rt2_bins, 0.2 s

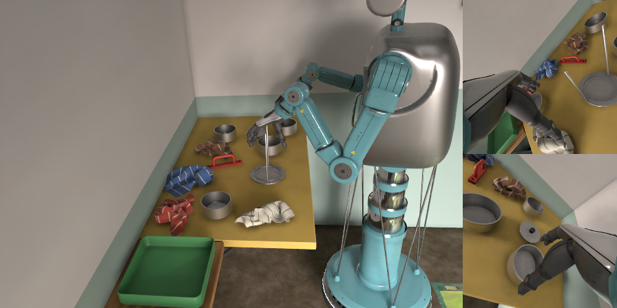R 486 -320 122, -1 0 -100, 100 7 -1, 96, tips 15 -12 123, 21 106 124, 4 106 125. L 417 221 230, 0 0 -100, -100 -7 0, 96, tips 15 12 123, 21 -106 124, 4 -106 125. Base. Camera 31 1363 865, 37 -79 -48, -92 -38 -8

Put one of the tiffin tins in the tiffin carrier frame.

0 138 119 115 128 129 134 0 128 128 128 128 128 128 128 128 128 154 149 118 128 129 142 0 128 128 128 128 128 128 128 128 128 128 128 128
